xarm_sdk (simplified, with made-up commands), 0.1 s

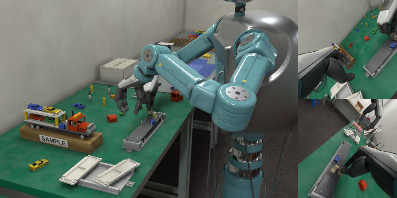R 415 17 79, 0 0 -100, 43 90 0, 0, tips 16 39 124, 16 54 126, 6 45 63. L 471 252 168, 0 0 -100, -87 50 0, 27, tips 15 -26 124, 24 -68 126, 6 -68 126. Base. Camera 384 1257 589, 3 -93 -36, -100 -3 1
right.set_servo_cartesian([414.7, 16.9, 79.4, -180.0, 0.0, 154.5])
right.set_gripper_position(0)
right.move_thumb(15.8, 39.4, 124.4)
right.move_index(16.4, 54.0, 125.8)
right.move_middle(6.5, 44.7, 63.3)
left.set_servo_cartesian([470.9, 252.0, 167.5, -180.0, -0.1, -119.9])
left.set_gripper_position(238)
left.move_thumb(15.1, -26.4, 123.8)
left.move_index(24.0, -68.3, 125.7)
left.move_middle(6.3, -68.3, 125.6)
base.move(0.0, 0.0, 0.0)

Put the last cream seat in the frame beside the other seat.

right.set_servo_cartesian([412.1, 18.5, 71.4, -180.0, 0.0, 155.5])
right.set_gripper_position(4)
right.move_thumb(18.0, 49.5, 121.2)
right.move_index(18.1, 43.6, 122.1)
right.move_middle(6.5, 44.7, 63.2)
left.set_servo_cartesian([471.0, 252.1, 167.8, -180.0, 0.0, -119.9])
left.set_gripper_position(241)
left.move_thumb(15.2, -25.5, 123.9)
left.move_index(23.9, -67.7, 126.0)
left.move_middle(6.0, -68.3, 125.9)
base.move(0.1, 0.1, 0.0)
